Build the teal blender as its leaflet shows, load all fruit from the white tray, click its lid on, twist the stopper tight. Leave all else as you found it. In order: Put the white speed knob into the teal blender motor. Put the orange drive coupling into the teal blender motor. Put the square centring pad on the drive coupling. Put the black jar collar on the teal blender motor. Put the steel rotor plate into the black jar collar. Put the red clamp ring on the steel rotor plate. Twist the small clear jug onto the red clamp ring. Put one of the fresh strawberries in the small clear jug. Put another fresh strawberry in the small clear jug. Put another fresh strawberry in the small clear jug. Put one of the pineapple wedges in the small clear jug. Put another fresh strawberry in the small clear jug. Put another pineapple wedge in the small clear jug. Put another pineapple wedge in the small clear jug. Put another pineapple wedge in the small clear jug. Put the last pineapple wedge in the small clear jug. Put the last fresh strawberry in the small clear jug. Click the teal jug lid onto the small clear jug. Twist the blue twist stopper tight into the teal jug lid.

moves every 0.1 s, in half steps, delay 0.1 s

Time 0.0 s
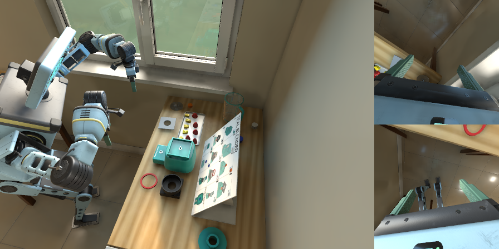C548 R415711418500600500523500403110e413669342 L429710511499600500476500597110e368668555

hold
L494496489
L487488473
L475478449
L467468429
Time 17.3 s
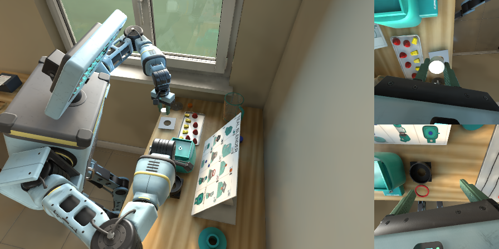C548 R486711357500600500503500400110e466646283 L476716461500600500413500549035e439646527

L498518456500530500500
L496520449500536500500
L495520445500538500500
L495522445500536500500
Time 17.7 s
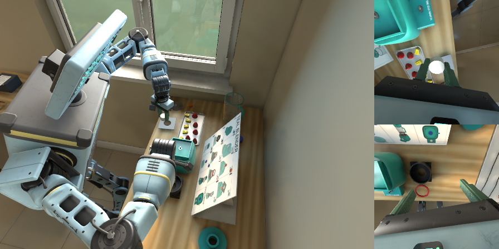C548 R486711357500600500503500400110e466646283 L475719452500600500425500566035e446647521

L496522446500536500500e545498454
L496522446498538499500
L496520446498538499500
L495520445500536500500
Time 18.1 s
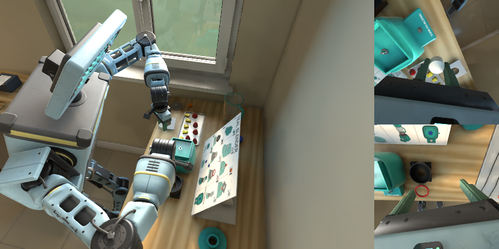C548 R486711357500600499503499400110e466646283 L474724440500600500446500584035e456647512

L496520446500536500500
L495522445500538500500
L496522446500538500500
L495520448500536500500e530506447
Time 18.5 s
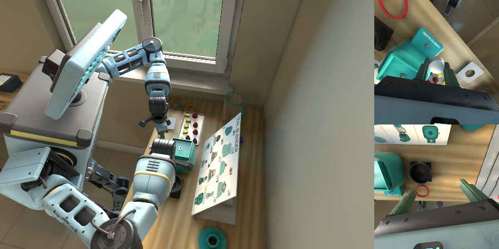C548 R486711357500600499503499400110e466646283 L473729428500600500473500596035e465650501

L495516456498530499500
L498512466498522499500
L499506483500512500500
hold
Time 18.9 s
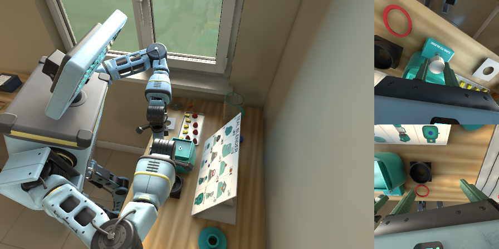C548 R486711357500600500503500400110e466646283 L473732419500600500495500600035e470651491

hold
hold
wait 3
L497516503
L498530506
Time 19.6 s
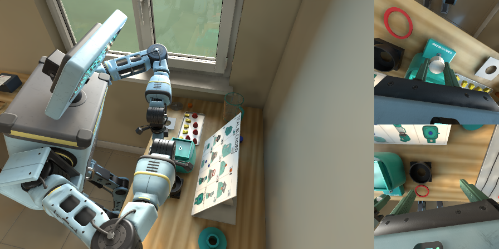C548 R486711357500600500503500400110e466646283 L473732418500600500497500600035e471652491

L499534507
L498530506
L497524503
L499516502
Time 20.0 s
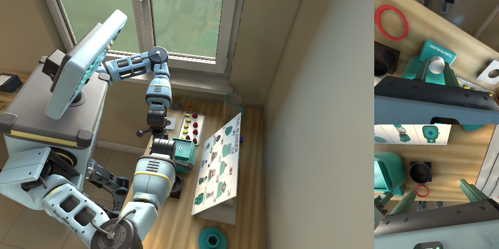C548 R486711357500600500503500400110e466646283 L472738419500600500497500600035e471656491

L500514500
L500512500
L500506500
hold
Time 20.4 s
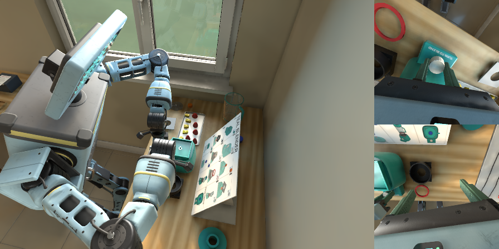C548 R486711357500600500503500400110e466646283 L472742420500600500497500600035e471658491

hold
L500514500
L500522500
L500530500
L500538500e504516493
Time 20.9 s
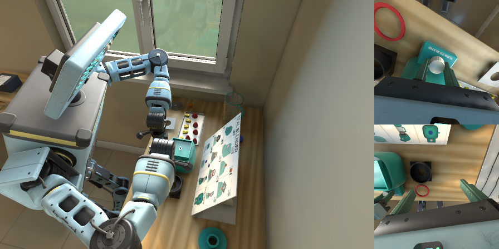C548 R486711357500600500503500400110e466646283 L472742420501600500497500600035e471658491

hold
hold
L503522500
hold
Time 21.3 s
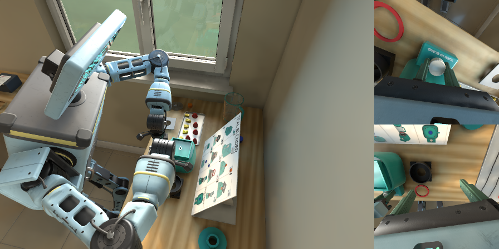C548 R486711357500600500503500400110e466646283 L471744420501600500497500600035e472658490

hold
L503524500
L503528500
hold
hold
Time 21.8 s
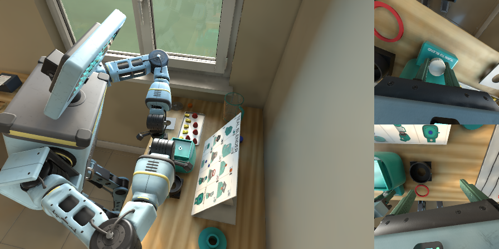C548 R486711357500600500503500400110e466646283 L471744420501600500497500600035e471659490

hold
L503528500
L503530500
hold
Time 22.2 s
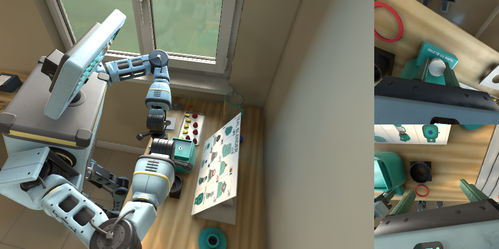C548 R486711357500600500503500400110e466646283 L471745420501600500497500600035e472659490

L501518498
hold
hold
L501508498
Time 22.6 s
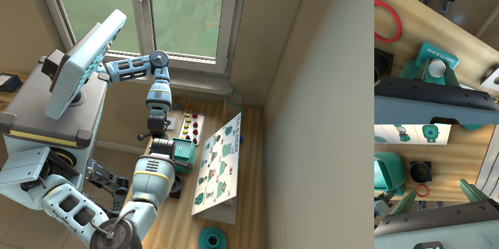C548 R486711357500600500503500400110e466646283 L472746420500600500497500600035e472660490

L501500498500500500512
L501498498
hold
hold
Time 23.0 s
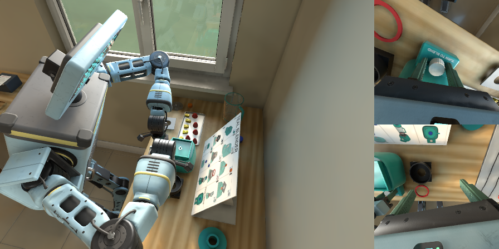C548 R487711357500600500503500400110e466646283 L472746420500600500497500600047e472660490

L500496500
L500482500
L500464500
L499458502
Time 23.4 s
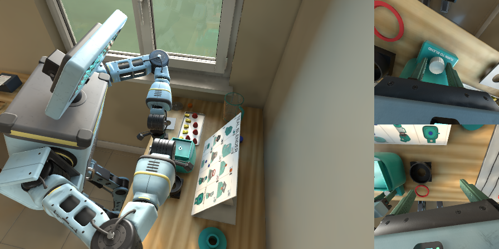C548 R487711357500600500503500400110e466646283 L472743420500600500497500600047e471659490

L499464502
L500478500
hold
hold
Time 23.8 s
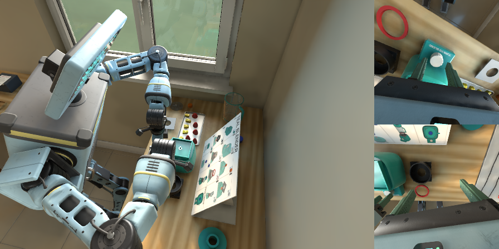C548 R486711357500600500503500400110e466646283 L472737420500600500497500600047e471654492

hold
hold
L499502502500500500460
hold
L500500500
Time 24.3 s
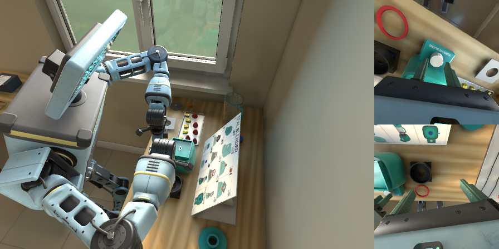C548 R486711357500600500503500400110e466646283 L472737420500600500497500600033e471654492

hold
hold
hold
L500506500
L500512500
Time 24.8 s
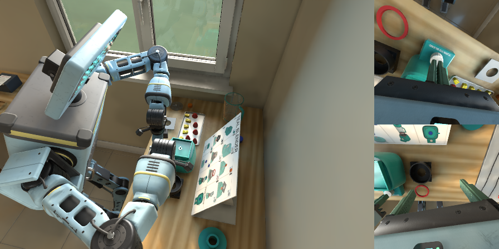C548 R486711357500600500503500400110e466646283 L472737420500600500497500600004e471654492

L502518501
L503518500
L503518500e502506494
L500518500e502504494
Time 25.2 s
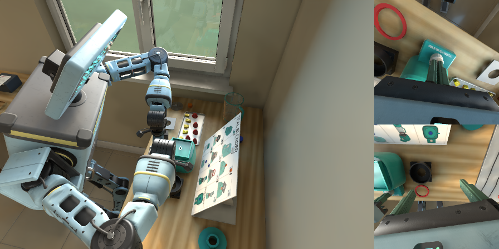C548 R486711357500600500503500400110e466646283 L472740420500600500497500600004e471657491

L500520500
hold
hold
L502496501
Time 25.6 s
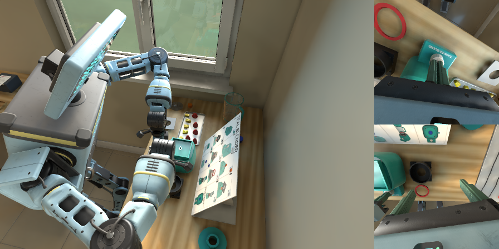C548 R486711357500600500503500400110e466646283 L472740420500600500497500600004e471656491

L502472504500498500540
L506436511500488497540
L509416523500478494540
L517420544500476494527e467450548
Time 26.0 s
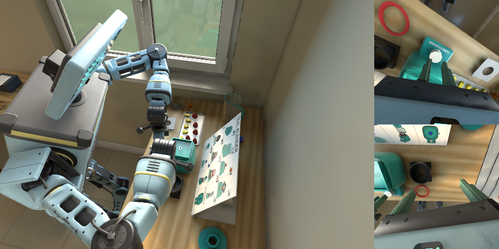C548 R487711357500600500503500400110e466646283 L473731422501600500491500600032e470652493

L527436566501474496500e456458563
L536458584501472496500e447474573
L538476594501472496500
L541492599503472497500
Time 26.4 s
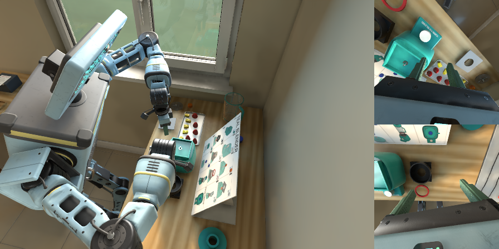C548 R486711357500600500503500400110e466646283 L479719437505600501471501596052e460644506

L543504600504474495500
L543512600502474494500
L541518599502472494500e451512545
L540524598504472495500
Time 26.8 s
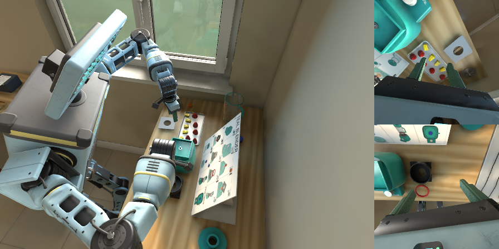C548 R486711357500600500503500400110e466646283 L488720459508600504452501587052e448647520

L540528598504472495500
L538534597504472495500
L539532595504474495500
L538534597504474495500
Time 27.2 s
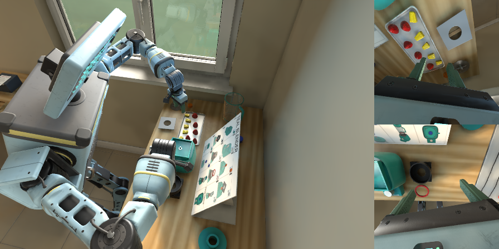C548 R486711357500600500503500400110e466645283 L496726478510599508436500577052e439651527

L538536594504472495500e491514508
L538538594505472497500e497510503
L536538592505474497500e503512500
L535538588504474495500
